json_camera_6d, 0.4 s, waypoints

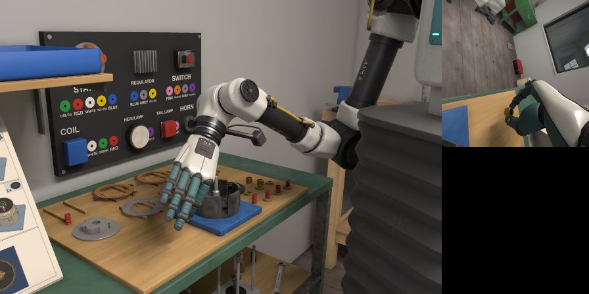R -67 118 747, -43 89 18, 7 23 -97, 53, tips 19 31 124, 21 58 125, 4 139 114, -16 134 108, -35 118 91. Base. Camera 405, 1 -96 -27
{"arm": {"position": [-0.067, 0.118, 0.747], "rotation": [0.903, 0.401, 0.156, 0.066, 0.231, -0.971], "gripper": 0.053, "thumb": [0.019, 0.031, 0.124], "index": [0.021, 0.058, 0.125], "middle": [0.004, 0.139, 0.114], "ring": [-0.016, 0.134, 0.108], "little": [-0.035, 0.118, 0.091]}, "base": [0.000, 0.000, 0.000]}

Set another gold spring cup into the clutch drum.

{"arm": {"position": [-0.044, 0.063, 0.853], "rotation": [0.858, 0.339, 0.386, 0.327, 0.220, -0.919], "gripper": 0.038, "thumb": [0.019, 0.038, 0.122], "index": [0.021, 0.051, 0.123], "middle": [0.004, 0.139, 0.114], "ring": [-0.016, 0.134, 0.108], "little": [-0.034, 0.118, 0.091]}, "base": [0.000, 0.000, 0.000]}
